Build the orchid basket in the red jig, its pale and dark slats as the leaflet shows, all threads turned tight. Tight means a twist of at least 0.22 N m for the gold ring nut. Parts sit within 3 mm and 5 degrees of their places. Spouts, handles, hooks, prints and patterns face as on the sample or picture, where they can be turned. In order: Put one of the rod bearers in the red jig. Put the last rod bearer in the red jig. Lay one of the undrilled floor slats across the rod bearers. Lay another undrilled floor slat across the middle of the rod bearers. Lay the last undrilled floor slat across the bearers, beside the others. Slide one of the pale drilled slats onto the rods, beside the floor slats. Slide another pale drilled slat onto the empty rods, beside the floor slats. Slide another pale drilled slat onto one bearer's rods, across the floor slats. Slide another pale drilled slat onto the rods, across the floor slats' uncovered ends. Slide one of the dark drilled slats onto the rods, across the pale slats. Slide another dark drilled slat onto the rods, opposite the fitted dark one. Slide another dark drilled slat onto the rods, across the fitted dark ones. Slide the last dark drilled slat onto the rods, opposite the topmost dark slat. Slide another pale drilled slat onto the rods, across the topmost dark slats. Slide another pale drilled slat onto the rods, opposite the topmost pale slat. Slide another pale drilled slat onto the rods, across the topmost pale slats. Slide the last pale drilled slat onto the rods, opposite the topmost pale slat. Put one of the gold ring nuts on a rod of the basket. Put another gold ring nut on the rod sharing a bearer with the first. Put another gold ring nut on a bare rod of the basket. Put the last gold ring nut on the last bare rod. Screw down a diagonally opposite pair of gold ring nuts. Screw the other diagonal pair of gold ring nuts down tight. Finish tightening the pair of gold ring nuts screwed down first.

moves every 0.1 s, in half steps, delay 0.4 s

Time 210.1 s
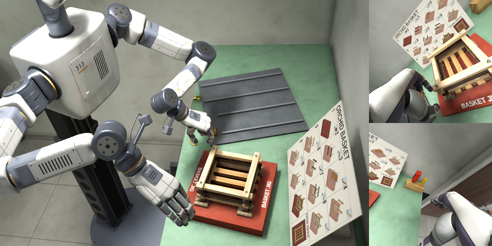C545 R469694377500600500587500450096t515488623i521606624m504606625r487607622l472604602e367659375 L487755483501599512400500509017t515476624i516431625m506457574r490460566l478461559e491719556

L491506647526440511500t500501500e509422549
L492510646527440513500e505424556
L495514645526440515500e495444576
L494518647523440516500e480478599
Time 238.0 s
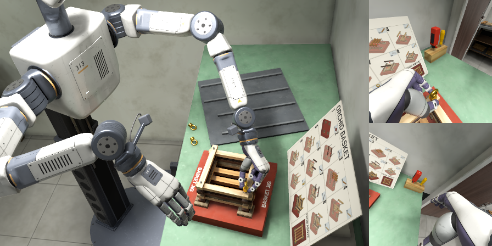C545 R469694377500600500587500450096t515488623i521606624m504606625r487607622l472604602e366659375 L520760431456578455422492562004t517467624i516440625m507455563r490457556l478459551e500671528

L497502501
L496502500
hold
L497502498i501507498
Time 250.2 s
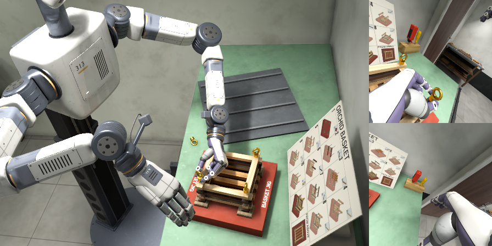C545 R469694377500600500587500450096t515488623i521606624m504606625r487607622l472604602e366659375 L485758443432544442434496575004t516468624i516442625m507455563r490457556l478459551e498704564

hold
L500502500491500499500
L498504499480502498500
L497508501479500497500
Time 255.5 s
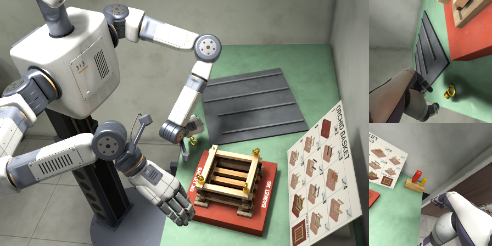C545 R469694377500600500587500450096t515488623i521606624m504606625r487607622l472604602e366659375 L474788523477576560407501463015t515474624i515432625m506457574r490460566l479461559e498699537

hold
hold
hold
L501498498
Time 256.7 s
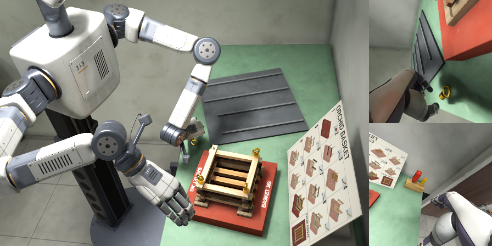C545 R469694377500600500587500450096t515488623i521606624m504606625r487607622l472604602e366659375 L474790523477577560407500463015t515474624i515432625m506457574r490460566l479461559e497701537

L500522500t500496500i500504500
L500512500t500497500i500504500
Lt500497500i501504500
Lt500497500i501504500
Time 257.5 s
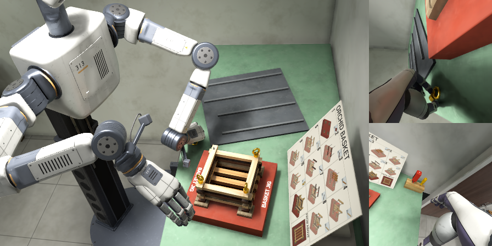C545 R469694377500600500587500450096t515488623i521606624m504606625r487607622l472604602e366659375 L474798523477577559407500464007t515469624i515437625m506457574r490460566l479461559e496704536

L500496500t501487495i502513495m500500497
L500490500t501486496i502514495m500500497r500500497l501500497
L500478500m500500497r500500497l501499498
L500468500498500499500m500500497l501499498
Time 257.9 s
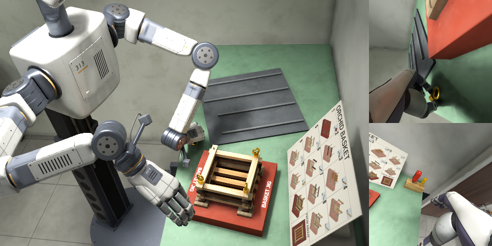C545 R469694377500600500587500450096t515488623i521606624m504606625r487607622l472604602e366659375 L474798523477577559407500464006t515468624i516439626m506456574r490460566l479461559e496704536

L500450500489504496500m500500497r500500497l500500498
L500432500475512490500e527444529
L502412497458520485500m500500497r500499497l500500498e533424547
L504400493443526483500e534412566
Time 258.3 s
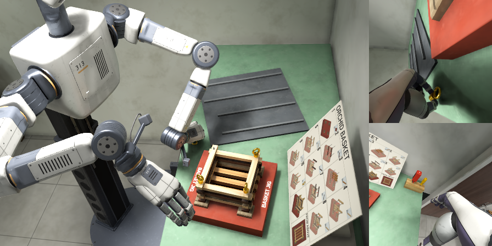C545 R469694377500600500587500450096t515488623i521606624m504606625r487607622l472604602e366659375 L474796523477577559407500464003t515467624i516440625m507456570r490460562l479460556e496703536

L508400486433528484500t502487496m500500497l500499498e528416588
L512406479429530487500e515444622
L518420469429532491500m500499498r499499499l500499499e498476656
L523434460427532495500e475502679
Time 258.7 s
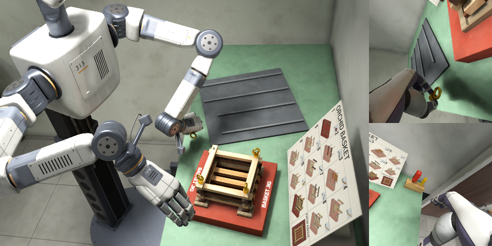C545 R469694377500600500587500450096t515488623i521606624m504606625r487607622l472604602e366659375 L475784522486587548404500471003t515466624i516440625m507456567r490460559l479460553e501693542

L531448451427532499500e454510688
L537460445426530501500m500500499r500499499l500499499e436516678
L545472438425532503500e431510647
L548486433425532505500e443508603
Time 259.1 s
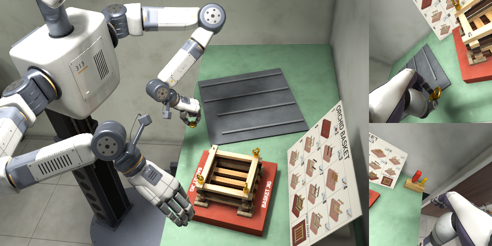C545 R469694377500600500587500450096t515488623i521606624m504606625r487607622l472604602e366659375 L477766517499600505400500490004t515466624i516440625m507456564r490459557l479459552e504682564

L551496428427532511500
L551504423431532516500e470540531
L548512429442528517500e477562512
L541516441456522516500e479576497
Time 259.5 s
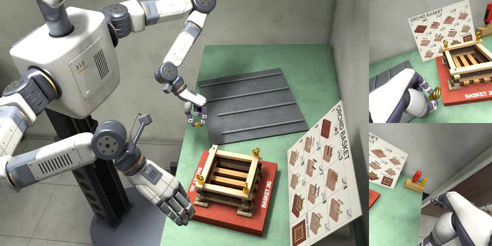C545 R469694377500600500587500450096t515488623i521606624m504606625r487607622l472604602e366659375 L484757504495590458401500511004t515466624i516440625m507455563r490458556l478458551e494684597

L534518450467516513500e472586496
L524520463476510509500e465588496
L515524478485504505500e464576498
L508520491494502503500e474548501
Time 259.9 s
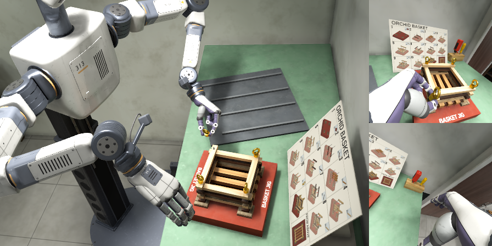C545 R469694377500600500587500450096t515488623i521606624m504606625r487607622l472604602e366659375 L492755488476562425405501531004t515466624i516440625m507455563r490458556l478458551e488690605

hold
L503504499
hold
hold
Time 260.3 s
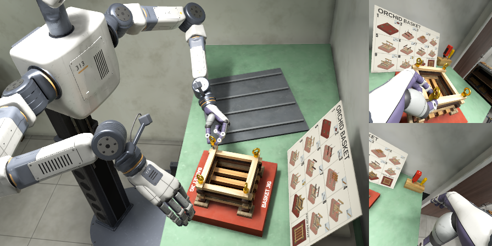C545 R469694377500600500587500450096t515488623i521606624m504606625r487607622l472604602e366659375 L497758480466547418408502539004t515466624i516440625m507455563r490458556l478458551e482705604

hold
L497502498497498501500
L497504498496500502500
L497506498
L500508500e490514501
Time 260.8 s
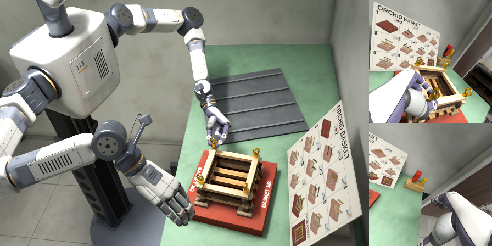C545 R469694377500600500587500450096t515488623i521606624m504606625r487607622l472604602e366659375 L497759480465546418408501540004t515466624i516440625m507455563r490458556l478458551e481707604

L500510500e488516500
L500512500e487518502
L500510500e488516500
L500508500e491512499
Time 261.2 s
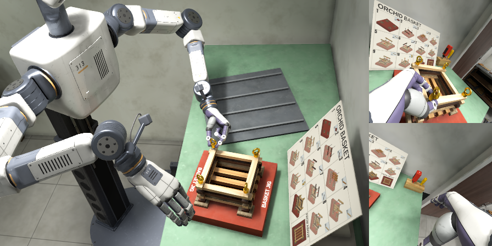C545 R469694377500600500587500450096t515488623i521606624m504606625r487607622l472604602e366659375 L497760480465544417408501539004t515466624i516440625m507455563r490458556l478458551e480709604

L500504500e496506500
Le497502501
hold
hold
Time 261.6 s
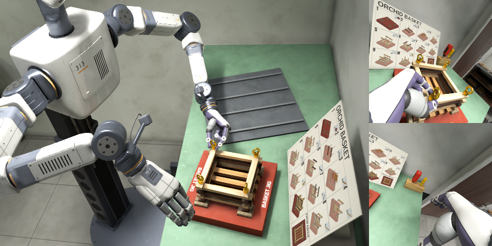C545 R469694377500600500587500450096t515488623i521606624m504606625r487607622l472604602e366659375 L497762480465544417408501540004t515466624i516440625m507455563r490458556l478458551e477713604

L500502500t502489497i502511497r500499500
Lt501495499i501505499
Lt500501500i500499500r500501500
Lt499503500i499498500r500501500
Lt499505500i499496500
Lt500507500i500494500m500501504r500501504l500502503
Lt500505500r500501503l500501503
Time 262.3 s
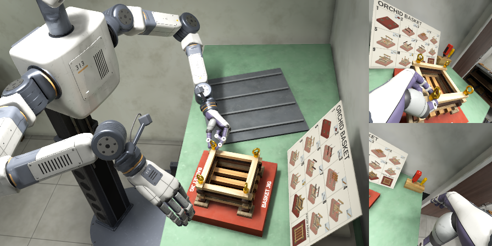C545 R469694377500600500587500450096t515488623i521606624m504606625r487607622l472604602e366659375 L497762480465544417408501539005t516467624i516439626m507455563r490457556l478458551e477713604

Lm499501508r500501507l501502506
Lm499501507l501501503
L500498500m500500503
Lm500500502r500500502l500500502e496504502
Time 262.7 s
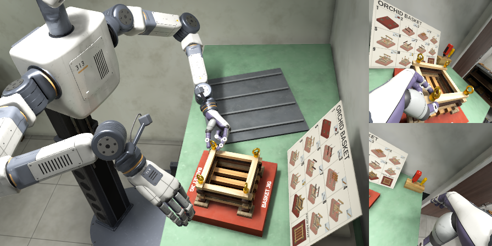C545 R469694377500600500587500450096t515488623i521606624m504606625r487607622l472604602e366659375 L497763479465544417408501539013t515473624i515434626m507456565r490459558l478459552e477714604

L502490508m500500502r500500502
L506480517m500500502r500500502
L509460521m500499502l500500502e502468524
L510446519e507460525
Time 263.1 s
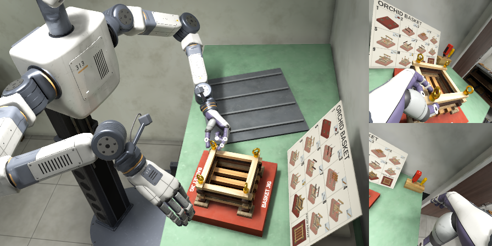C545 R469694377500600500587500450096t515488623i521606624m504606625r487607622l472604602e366659375 L497762479465544417408501539015t515474624i516432626m506457571r490459563l479460556e477714604

L507448516e506462522
L505466515e502472517
L504482509
hold
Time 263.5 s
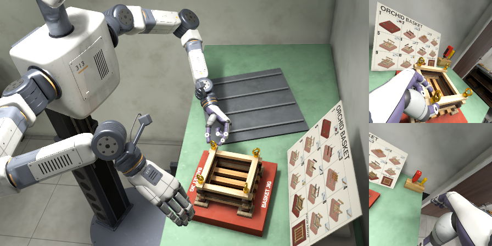C545 R469694377500600500587500450096t515488623i521606624m504606625r487607622l472604602e366659375 L498757482465544417408501539015t515474624i516432626m506457573r490459566l478461559e476711607

L502500501
hold
hold
Lt500501500i499499500
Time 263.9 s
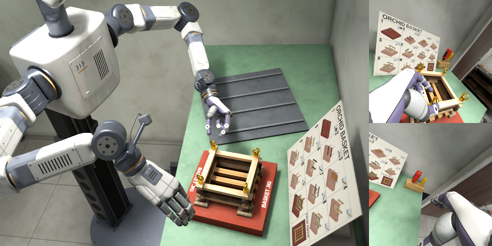C545 R469694377500600500587500450096t515488623i521606624m504606625r487607622l472604602e366659375 L499751485465544417408501539015t515474624i516432626m506456574r490459566l478460559e477705610

Lt500507502i500491502m499500509
Lt500519502i500478501m499494527
Lt500530500i503470499m498467545
Lt500530497i506475497m501443540
Li504486498m502452524
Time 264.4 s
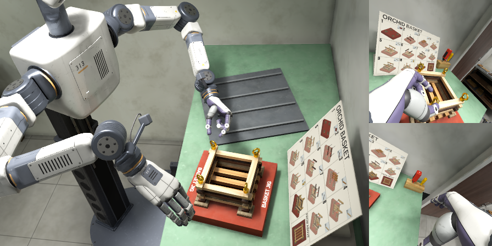C545 R469694377500600500587500450096t515488623i521606624m504606625r487607622l472604602e366659375 L499751485465544417408501539016t515475624i515431626m506456574r490459566l478460559e477705610

Li503493499m501471505
Li503497499m500486499
hold
hold
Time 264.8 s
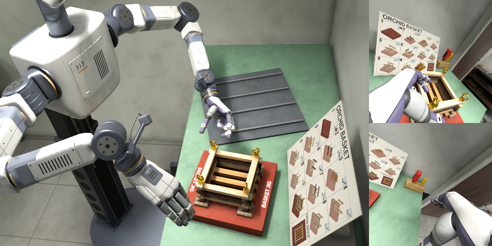C545 R469694377500600500587500450096t515488623i521606624m504606625r487607622l472604602e366659375 L499751485465544417408501539084t515506624i520399625m506415624r490459566l478460559e477705610

hold
hold
hold
hold
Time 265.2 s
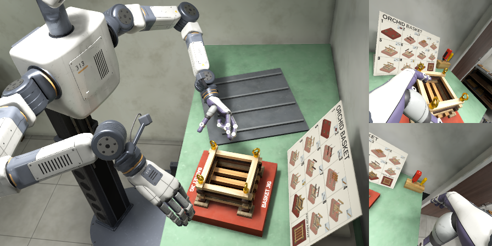C545 R469694377500600500587500450096t515488623i521606624m504606625r487607622l472604602e366659375 L499751485465544417408501539096t515512623i523398626m506394625r490459566l478460559e477705610

Rr500499500
Ri501500500m501500500r500482501l500495503
Ri502500500r501452490l503467506
Ri502500500m502500500r502438461l507440489
Rr502456449l507443460
Rl502471455
Rr501498481l501495469
hold
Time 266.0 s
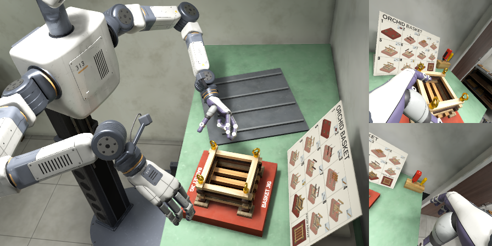C545 R469694377500600500587500450096t515488623i522605624m505606625r488571618l474583609e366659375 L499751485465544417408501539096t515512623i523399626m506394625r490459566l478460559e477705610

Rr500500495l501500496
Rr500500498
hold
hold
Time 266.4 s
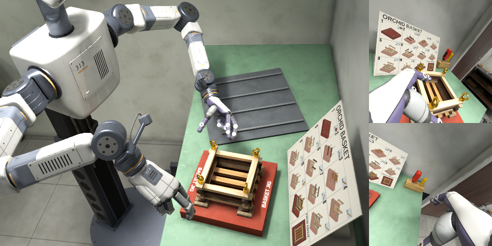C545 R469694377500600500587500450096t515488623i523606624m506606625r490540569l478539562e366659375 L499751485465544417408501539096t515512623i523399626m506394625r490459566l478460559e477705610

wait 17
R502508513502506501500t500511501i501485501m500488500 L504488509t500483502i500509500m500513501
R505516524501512503500 L507478516
R507520532500516504500t500514501i500487500m500488500 L512472511504504500500t500485501i500509499m500512500
R508518530502516504500t500512500i500489500m500488500 L515476502512508500500t500490500i501508499m500511500
R510518527502516504500t500512500i500488500m500488500 L520478493514512499500t500489500i501510500m500512500
R508520526502516504500t500512500i500488500m500488500 L521482491514512499500t500488500i500512500m500512500
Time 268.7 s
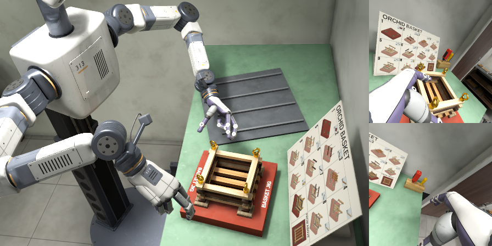C545 R469694377500600500586500449096t515490624i523602625m506604625r490540567l479539560e367659375 L499750485465544417408501540095t515509624i523400626m506397625r490459566l478460559e477704611

R507518525502516504500t500511500i500488500m500488500 L520482493514512499500t500490500i500512500m500512500
R505518528502518504500t500510500i500488500m500488500 L519484490517514498500t500491500i500512500m500512500
R506518529504520505500t500510500i500488500m500488500 L521488487520516498500t500491500i500512500m500512500
R507520532503522506500t500510500i500494500m500488500 L523492484522518494500t500490500i500512500m500512500
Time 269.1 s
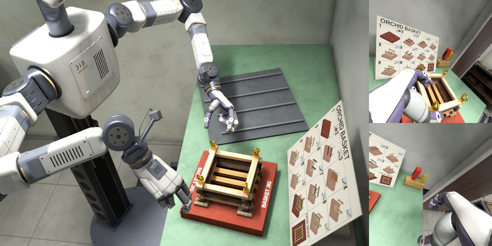C545 R470698383497600502580503440063t515507624i524583626m506586625r490540567l479539560e371658375 L502746487461549422410499543061t515490625i524414625m506414626r490459566l478460559e483693610

R509522528503522506500t500510500i500495500m500495500 L526496483522520494500t500496500i500506500m500506500
R508522530504522505500t500504500i500498500m500496500 L526496483522520494500t500495500i500504500m500504500
R508520530504522505500t500504500 L523494484524520495500t500496499i500502499m500502499
R507520532504522505500t500504499i499497499m500496499r500500499l500500499 L523494484524518495500t500498500i500501500
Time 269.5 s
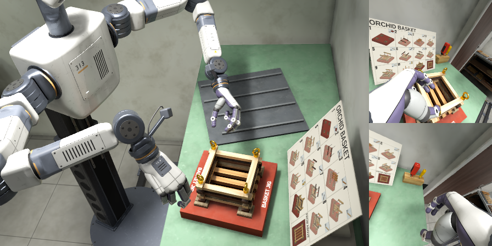C545 R471702389495600504572506431035t515520625i524568626m506571626r490540567l479539560e377658376 L505743485455557431414494551034t515478625i524429626m506429626r490459566l478460559e492678602

R509522533504526505500t500501500i500499500m500499500 L523494481523520492500t500499500e514432420
R509524536507530504500t500501500 L524496479524524491500e510452427
R510526538509534505500i500501500 L524498479525526489500e507464432
R509526540509534505500l500500501 L524498482528526488500e505470431
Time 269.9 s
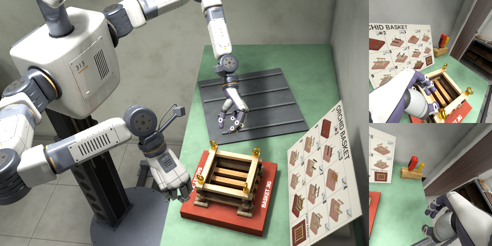C545 R473706395492599508561511421021t515528625i524564626m506564626r490540567l479539560e384658378 L510743482449567446421489561020t515471625i524436625m506436625r490459566l478460559e499661588

R510526538508534507500 L523500481528526488500e503474430
R511532548510542506500 L527498474530534485500e501476415
R516552569517562507500 L538500462540550475500e497480381
R518570589522582506500 L550502450548566465500e491492356
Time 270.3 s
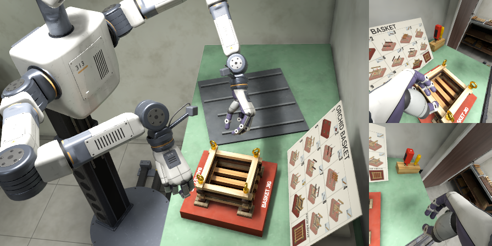C545 R475710402491599513544516412018t515530624i524563625m506563626r490540566l479539559e393658380 L514742479446577466431483570018t515470625i524436626m506437625r490459566l478460559e501650573

R520580597524590502500 L554506443551572460500e483508349
R519584594523588500500 L549512447545568459500e484528373
R517586591523582497500 L541516457535560463500e487542407
R511586580519572495500e532558525 L531522470524548470500e493546440
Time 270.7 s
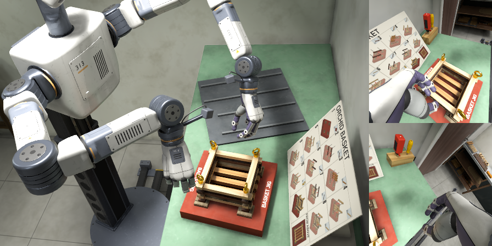C545 R477717412493597523515524404018t515530624i523563625m506563626r490540566l479539560e404661384 L520742476451587496446474580018t515470625i524436626m506437625r490459566l478460559e501646556

R508578562513554494500 L521524484516534479500e498542467
R505564542510538494500 L511522493508520486500e502528485
R503550523507524495500 L504514498504510493500
R500532507504514498500
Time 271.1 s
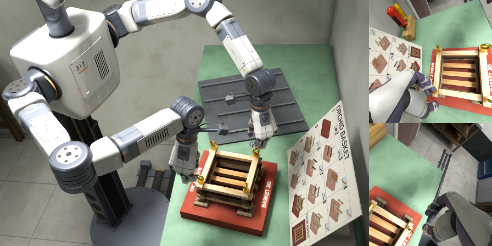C545 R481733431511592538461539416018t515530624i523563625m506563626r490540566l479539560e416672392 L531744467483591539476458588018t515470625i524436626m506437625r490459566l478460559e498650531

R500514500501506498500
hold
R500500500
hold
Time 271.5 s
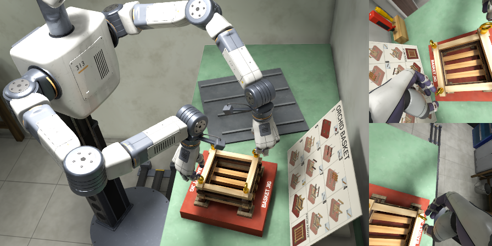C545 R483745440524589539441545433018t515530624i523563625m506563626r490540566l479539560e419681395 L535748465499588547486453587018t515470625i524436626m506437625r490459566l478460559e498656527

hold
hold
L494500499500542500500e513528526
L490500501500586500500
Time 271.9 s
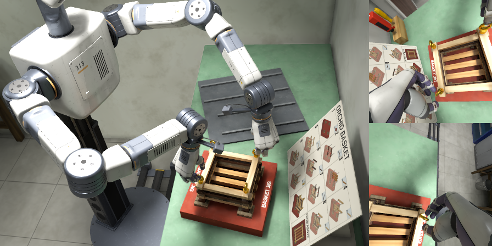C545 R483748441527588539439547436018t515530624i523563625m506563626r490540566l479539560e419682395 L534748465500588547486453587018t515470625i524436626m506437625r490459566l478460559e498656527

R502500501 L490500506499612502500
L492500507499616502500
L490502506500616500500
L490500506500616500500
